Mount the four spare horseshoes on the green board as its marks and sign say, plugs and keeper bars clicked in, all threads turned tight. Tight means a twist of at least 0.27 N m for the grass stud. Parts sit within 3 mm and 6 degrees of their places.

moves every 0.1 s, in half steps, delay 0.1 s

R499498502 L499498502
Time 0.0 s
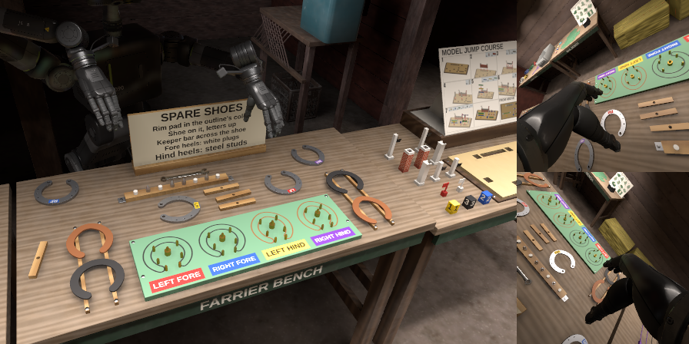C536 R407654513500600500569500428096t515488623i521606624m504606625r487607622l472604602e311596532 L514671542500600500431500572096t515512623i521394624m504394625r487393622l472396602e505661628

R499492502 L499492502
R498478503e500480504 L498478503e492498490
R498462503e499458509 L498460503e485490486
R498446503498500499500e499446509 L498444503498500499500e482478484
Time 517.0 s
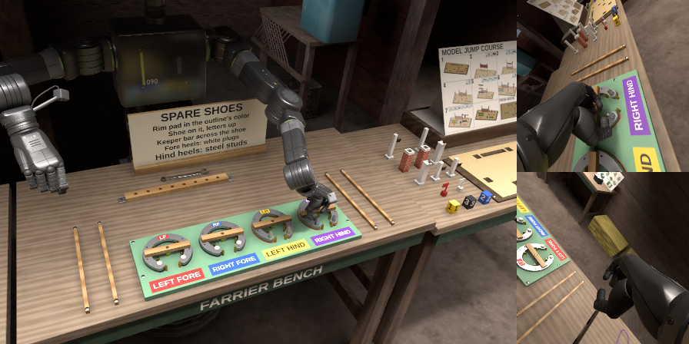C536 R401657433501600500570500428010t517529606i517565608m507543574r490540566l478539559e328631500 L562716491500600500428500430009t518470607i517435608m506457574r490460566l479461559e532658551

L502520500500500502500
L502528500
L501526502
L500522502
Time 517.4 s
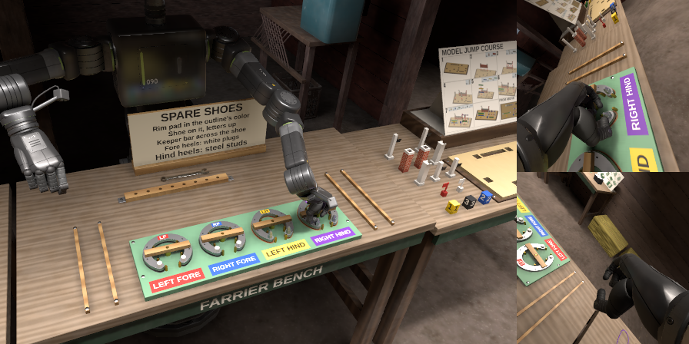C536 R401657433501600500570500428010t517529606i517565608m507543574r490540566l478539559e328631500 L562721491499600500429499430009t518470607i517435608m506457574r490460566l479461559e531659550

L501516504
L501508502
hold
hold
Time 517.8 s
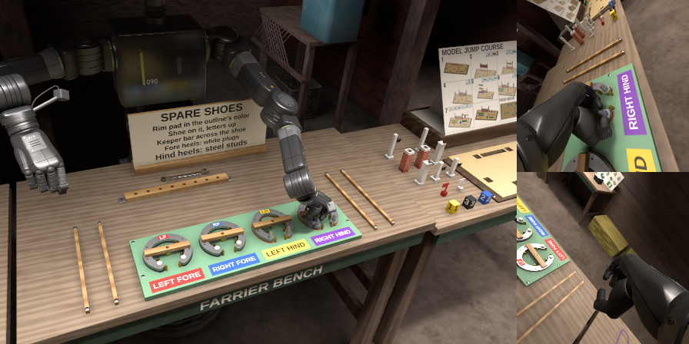C536 R401657433501600500570500429010t517529606i517565608m507543574r490540566l478539559e328631500 L562724491499600500428499430009t518470607i517435608m506457574r490460566l479461559e529660549

hold
hold
hold
L499498504
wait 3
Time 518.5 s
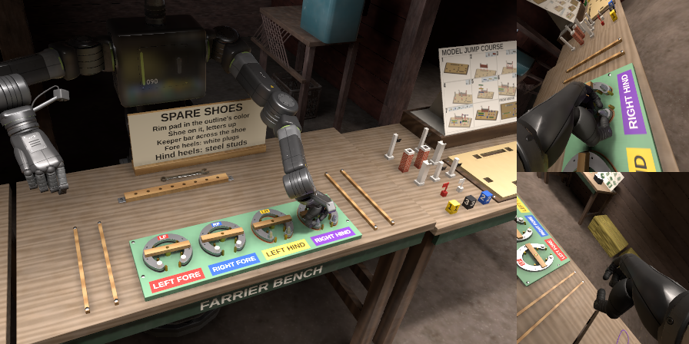C536 R401657433501600500570500429010t517529606i517565608m507543574r490540566l478539559e328631500 L562724491499600500428499430009t518470607i517435608m506457574r490460566l479461559e529660549

L501498504500498500500t500495500i501505500
L501498504500498498500
L501498504i501505500
Lt500502500i500505500
Lt500503499i500505500
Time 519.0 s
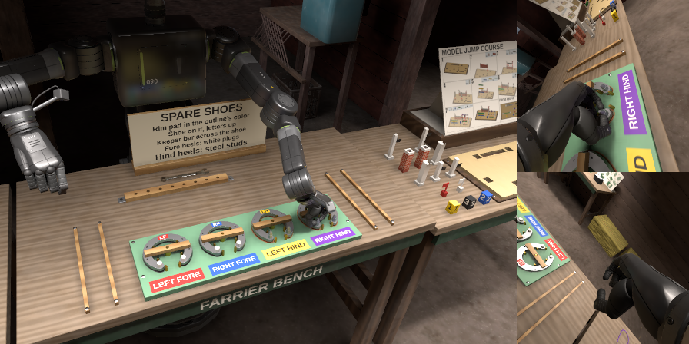C536 R401657433501600500570500428010t517529606i517565608m507543574r490540566l478539559e328631500 L562724491500600500429500430003t517467607i518440608m506457574r490460566l479461559e529660549

Lt501492495i502508495m500500499r500500499l500500499
Lt502481489i503515489m500500497r500500497l501500497
Lt502483491i503513491
L501498502500504500500t501487494i501512493m500500497r500500497l501499497
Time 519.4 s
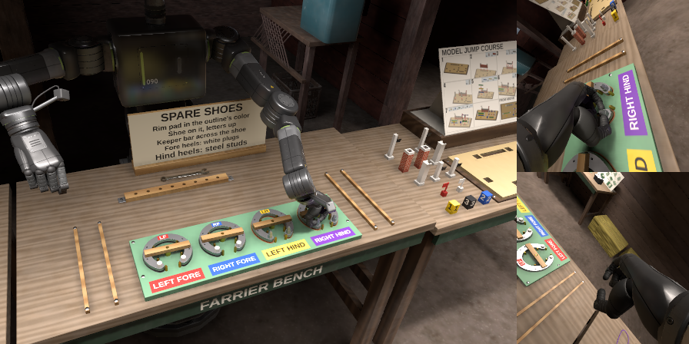C536 R401657433501600500570500429010t517529606i517565608m507543574r490540566l478539559e328631500 L562724491500600500429500430002t518467606i520443608m506457572r490460564l479461557e529660549

L501498502500508500500t501486493i502513492m500500497r500500497
L501498504500512500500t502484491i503515490m500500497r500500497l500500498
L501498504500512502500t502483490i503516489m500500497r500500497l500500498
L501498502500512502500t501485491i502515490m500500497r500500497l500500498
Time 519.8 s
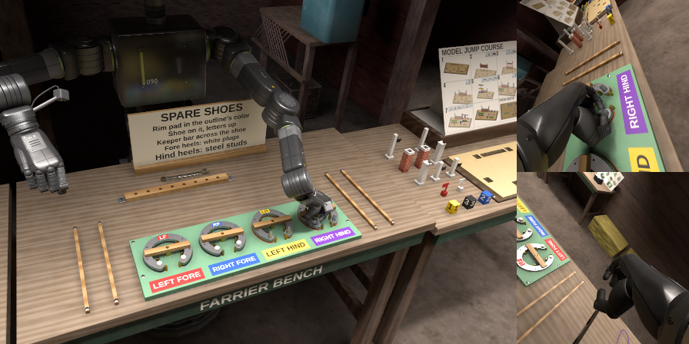C536 R401657433501600500570500429010t517529606i517565608m507543574r490540566l478539559e328631500 L562724491500600500425501434002t518466606i519443608m507457569r490460561l479460555e530661551

L501498502500512500500t500488494i501512493m500500497l500499498
L501498502500514500500m500500497r500499498l500499498
L501498502500514500500t501487493i503513492m500500497
L501498502500512500500m500499498r500499499l500499499
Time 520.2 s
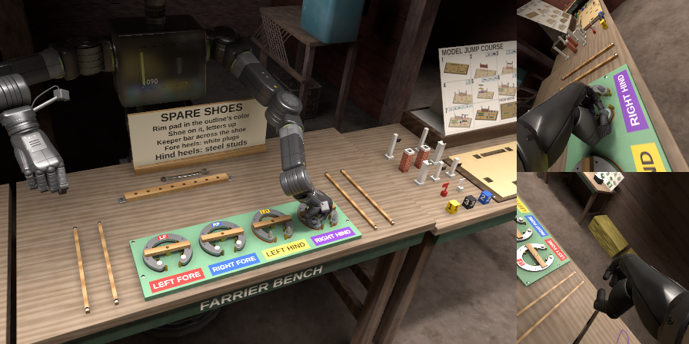C536 R401657433501600500570500429010t517529606i517565608m507543574r490540566l478539559e328631500 L562724491500600501419500441001t518466606i518443608m507457565r490459558l478459552e533661553

L501498502500512500500t500489494i503512492r499499499l500499499
L501498502500512502500m500498499
L501498502498514501500r500499499
L501498502498514500500t499488493i503513491r500498499
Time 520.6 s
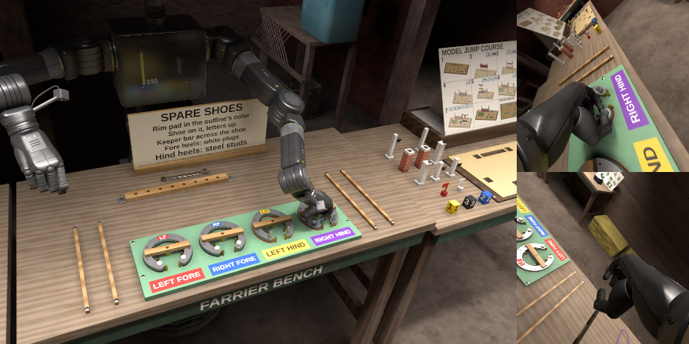C536 R401657433501600500570500429010t517529606i517565608m507543574r490540566l478539559e328631500 L562724491500600501415500448002t519466606i518443608m507455563r490458557l478458551e535662555

L501498502500512500500t500485492i504516490
L501498502500512500500t500482490i504518487
L501498502500512500500t500480488i505520485
L501500502500514500500t500478486i505522483e510494509
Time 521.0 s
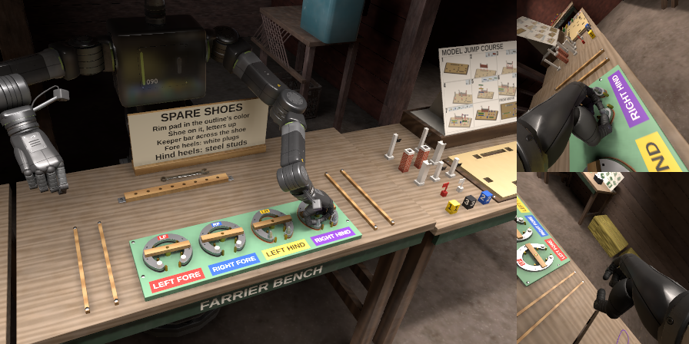C536 R401657433501600500570500429010t517529606i517565608m507543574r490540566l478539559e328631500 L562724491500600500410500456002t520466606i518443608m507455562r490457556l478458551e537662558

L501500502500514500500t501476484i506523481
L502500500500514500500t500476484
L502500500500512500500i506524480
L502500500500512502500
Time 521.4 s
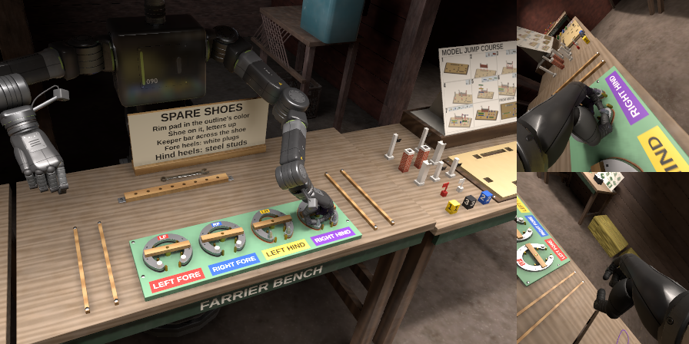C536 R401657433501600500570500429010t517529606i517565608m507543574r490540566l478539559e328630500 L562724491500600501407501464002t521465606i518443608m507455562r490457556l478458551e539661560

L502500500500514502500
L502500500500514500500
L501500502498514500500
L502500500500514500500
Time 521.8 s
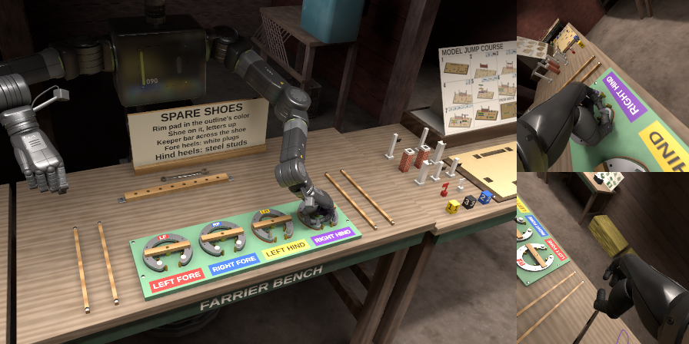C536 R401657433501600500570500429010t517529606i517565608m507543574r490540566l478539559e328630500 L562724491500600501404500472002t521465606i518442609m507455562r490457556l478458551e540661561

L502500500500514500500
hold
hold
hold
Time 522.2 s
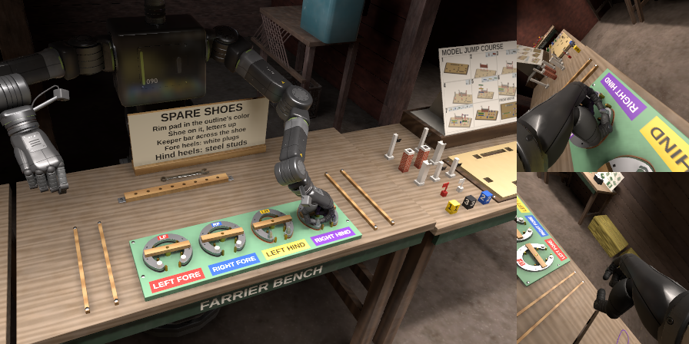C536 R401657433501600500570500429010t517529606i517565608m507543574r490540566l478539559e328630500 L562724491500600500402500478002t521465607i518443609m507455562r490457556l478458551e542661563

L502500500500506500500
L502500500500510500500
L502500500500514500500
L502500500500512500500
Lt498476484i506524479
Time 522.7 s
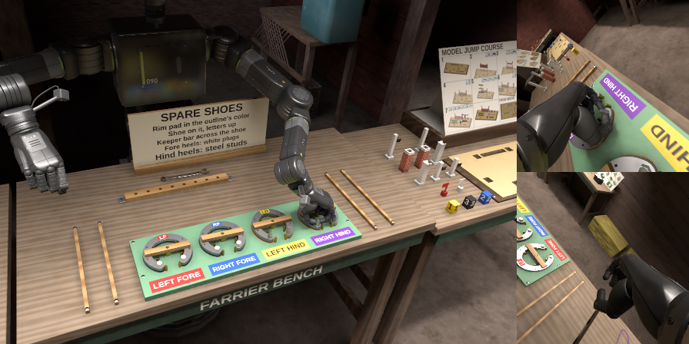C536 R401657433501600500570500429010t517529606i517565608m507543574r490540566l478539559e328630500 L562724491500600501401500483002t521466607i518442609m507455562r490457556l478458551e543661565

L502500500500504502500
hold
hold
L500500500498506500500
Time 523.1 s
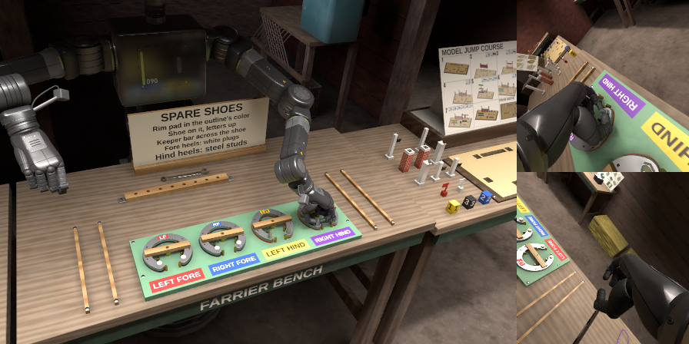C536 R401657433501600500570500429010t517529606i517565608m507543574r490540566l478539559e328630500 L562724491500600501401500486002t521466607i518442609m507455562r490457556l478458551e543661565

L500500500498510500500
L502500500500514500500
L500500498500514500500
Lt497476484i506524478
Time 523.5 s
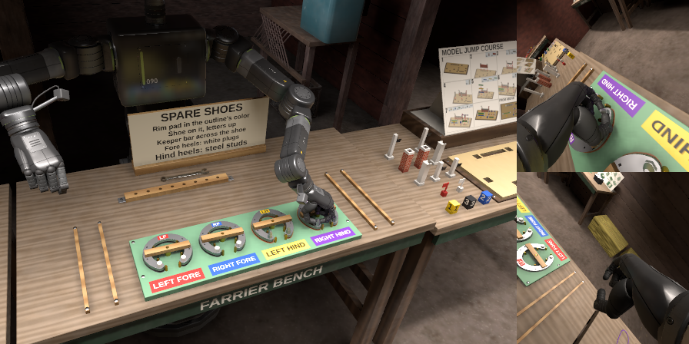C536 R401657433501600500570500429010t517529606i517565608m507543574r490540566l478539559e328630500 L562724491500600501400500491002t521466607i518442609m507455562r490457556l478458551e544661567

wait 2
Lt497487493i503514491
Lt501500500i500501500
L500498498t500501500i500499500
Lt500502500i500498500
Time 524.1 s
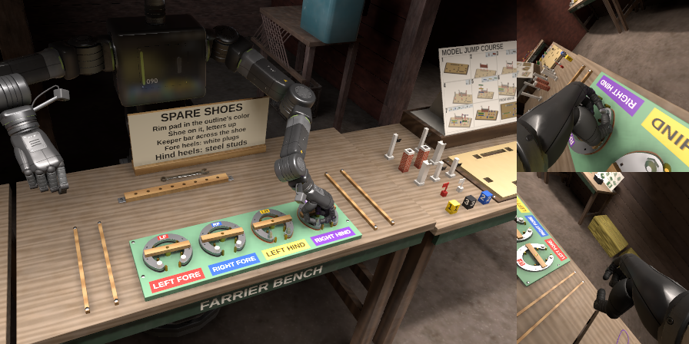C536 R401657433501600500570500429010t517529606i517565608m507543574r490540566l478539559e328630500 L563724491500600500400500494003t521466607i518442609m507455562r490457556l478458551e545661567

Lt500502500i500498500
Lt500503500i499498500
Lt499504500i499494499m500501504r500502504l500501503
Lt498502500m500501506r500501503
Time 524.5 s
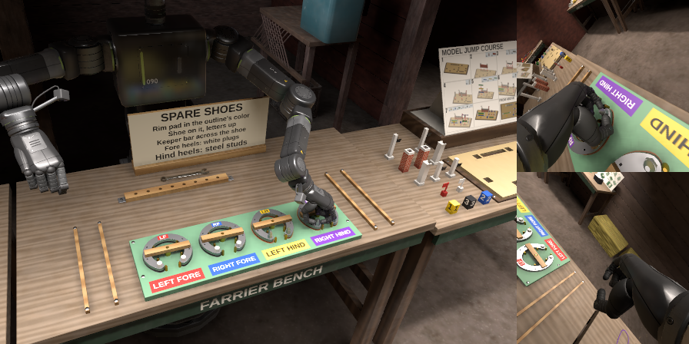C536 R401657433501600500570500428010t517529606i517565608m507543574r490540566l478539559e328630500 L562724490500600500400500495007t521469607i518439609m507455563r490457556l478458551e545661567

Lt497500500i500498499m500500506r500502507l501502506
Lm500500506r500500504
Lm500501505r500500504l500500503
L501496504m500501504r500500502l500500502
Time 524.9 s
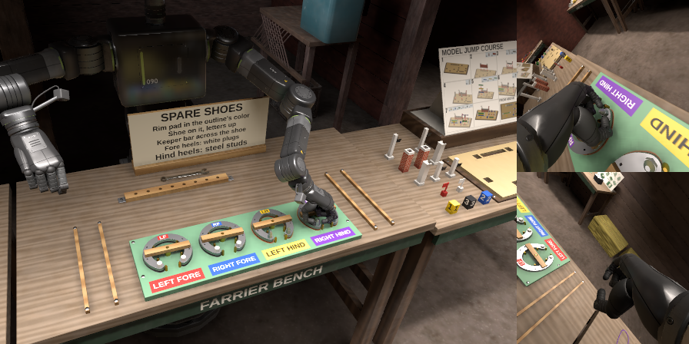C536 R401657433501600500570500428010t517529606i517565608m507543574r490540566l478539559e328630500 L562724490500600500400500495010t518470607i518435608m507456571r490459563l479461557e545661567

Lr500500502l500500502
hold
Lm500500501r500501501
Lr500501501
hold
L500496502t499503500i499497500
L500490502t499509500i499492500
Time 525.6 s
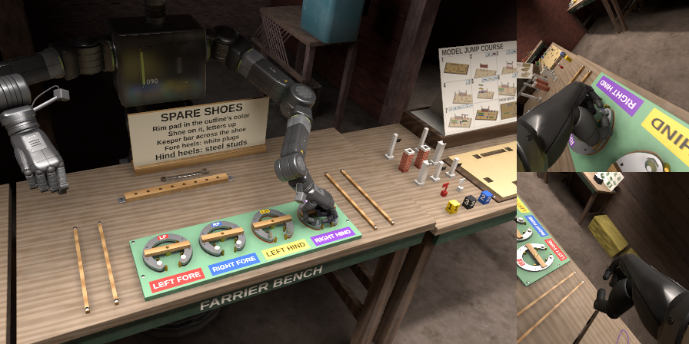C536 R401657433501600500570500429010t517529606i517565608m507543574r490540566l478539559e328630500 L563723491500600500400500495009t518470607i518436608m507457574r490460566l478460559e545661568

L500482502t498513502i499487500
L501474502t498512502i498489501
L501470502i499493501
L500460502e509478498
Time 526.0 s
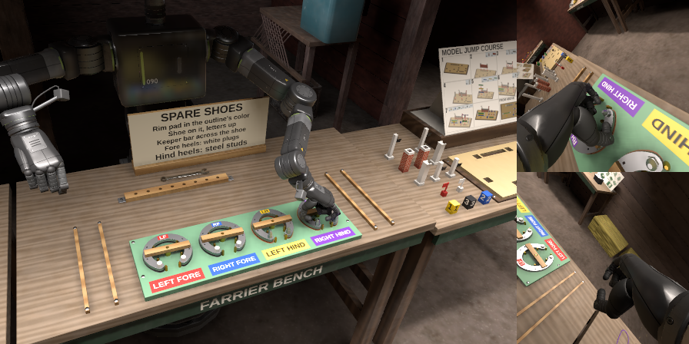C536 R401657433501600500570500429010t517529606i517565608m507543574r490540566l478539559e328630500 L563721491500600500400500495027t516482608i516423608m507456574r490460566l478460559e546660568

L500450502500504500500
L501432502500518500500
L501416504500536500500
L502402511500554502500
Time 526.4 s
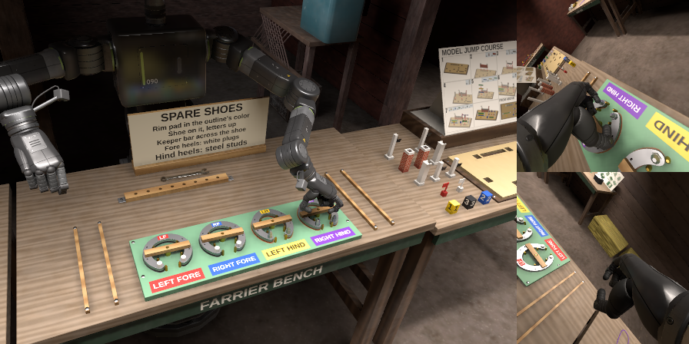C536 R401657433501600500570500429010t517529606i517565608m507543574r490540566l478539559e328631500 L563711491500600500400500499031t515485609i516421609m507456574r490460566l478460559e548655569

L503394515500568502500
L504396519500576500500e541450571
L503402521500578500500e536452576
L504408526500580500500e529458577
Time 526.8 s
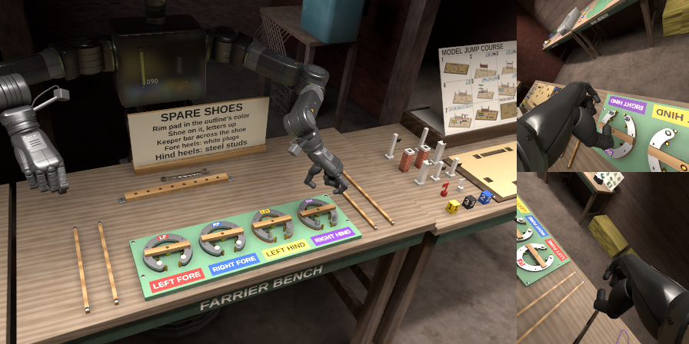C536 R401657433501600500570500429010t517529606i517565608m507543574r490540566l478539559e328631500 L563691493500600500409500542031t515485609i516421609m507456574r490460566l478460559e557646581

L505412530500580502500e523460575
L504420534500580502500
L506426534500578500500
L505426538500572500500
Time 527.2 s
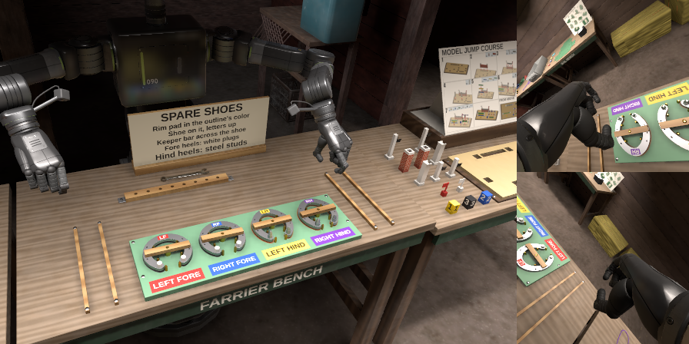C536 R401657433501600500570500429010t517529606i517565608m507543574r490540566l478539559e328631500 L564674498500600500444500583031t515485609i516421609m507456574r490460566l478460559e562638596

L505424540500564500500
L505434538500548500500
L503448531500534500500
L502472519
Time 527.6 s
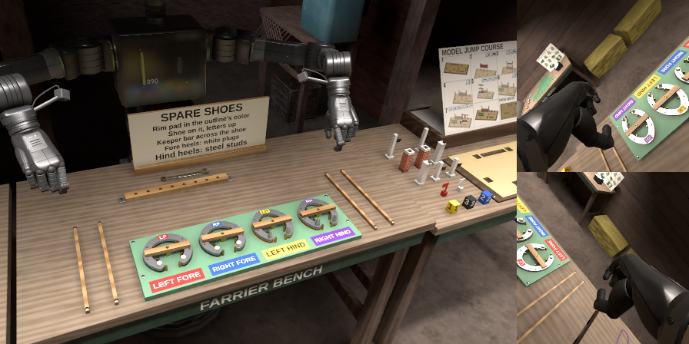C536 R401657433500600500570500429010t517529606i517565608m507543574r490540566l478539559e328631499 L565660505500600500485500599032t515485609i516421609m507456574r490460566l478460559e563634604

L500488508500506500500
hold
hold
hold
hold
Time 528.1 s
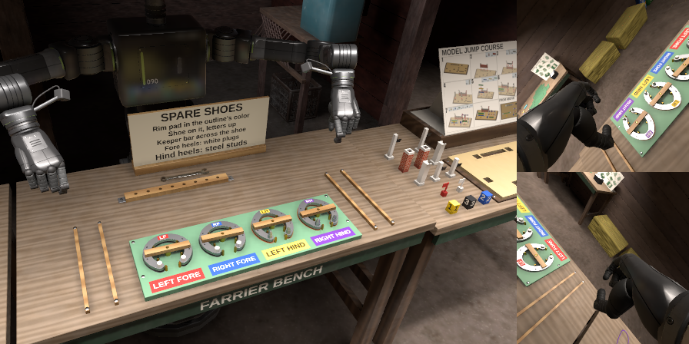C536 R401657433500600500570500429010t517529606i517565608m507543574r490540566l478539559e328631499 L565656508500600500492500600031t515485609i516421609m507456574r490460566l478460559e563633605

hold
L498498501
hold
hold
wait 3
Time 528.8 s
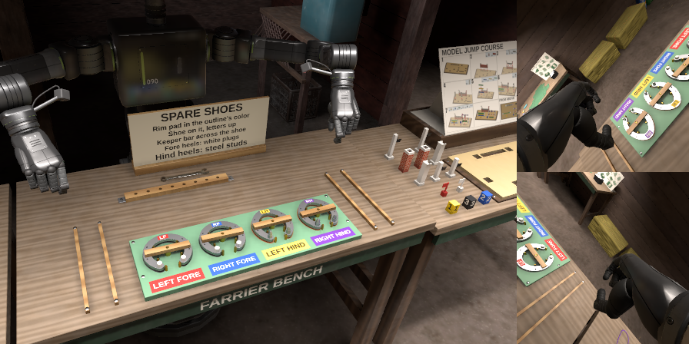C536 R401657433500600500570500429010t517529606i517565608m507543574r490540566l478539559e328631499 L565656507500600500492500600031t515485609i516421609m507456574r490460566l478460559e563633605

hold
hold
hold
hold
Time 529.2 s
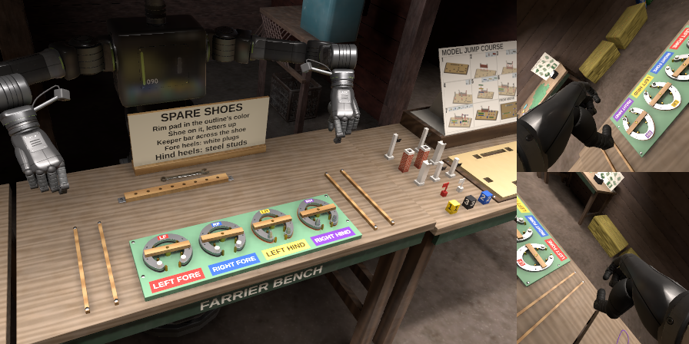C536 R401657433500600500570500428010t517529606i517565608m507543574r490540566l478539559e328631499 L565656507500600500492500600031t515485609i516421609m507456574r490460566l478460559e563633605

done
